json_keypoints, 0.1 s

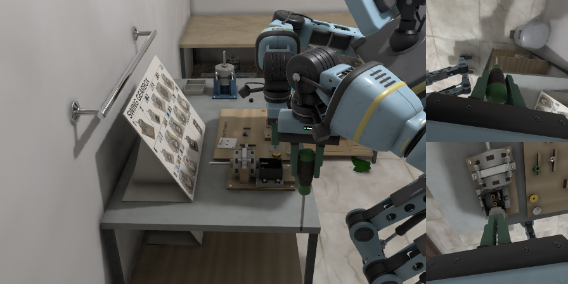R 464 54 133, -1 -1 -100, -6 -100 1, 4. L 441 350 236, -1 0 -100, 98 -19 -1, 32. Base. Camera 596 1053 721, 3 -86 -51, -100 -2 -3
{"right": {"points": [464.9, 55.1, 253.3, 464.9, 66.2, 133.2, 463.5, 41.9, 133.5]}, "left": {"points": [442.3, 349.6, 356.3, 466.1, 344.8, 235.9, 415.6, 354.8, 236.6]}, "base": [0.0, 0.0, 0.000]}

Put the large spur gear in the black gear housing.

{"right": {"points": [464.9, 62.1, 229.2, 465.2, 71.9, 109.2, 464.0, 51.5, 109.2]}, "left": {"points": [442.4, 348.9, 356.6, 450.7, 347.2, 236.5, 431.1, 351.1, 236.7]}, "base": [-0.2, -0.1, 0.000]}
